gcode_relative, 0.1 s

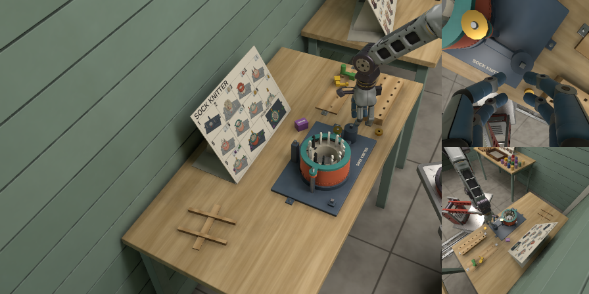R 574 -266 128, 0 0 -100, -6 -100 0, 24, tips 18 -20 146, 18 20 147, -18 20 146, -18 -20 146. Camera 1029 940 1335, 2 -69 -72, -99 8 -10

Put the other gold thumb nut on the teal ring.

G91 G1 X-6.8 Y-2.1 Z-4.9 A0.0 B0.0 C9.9 S24.0
